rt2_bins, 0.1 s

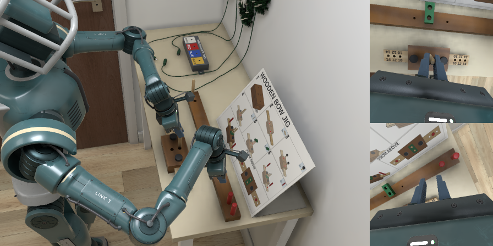R 544 -208 141, 29 0 -96, -29 -95 -9, 25. L 451 -3 135, 35 -5 -93, -14 -99 0, 11. Base. Camera 245 -873 1185, 16 65 -75, 98 -21 3

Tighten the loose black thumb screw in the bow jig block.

0 134 120 124 121 124 146 198 128 128 128 128 128 128 254 128 128 128
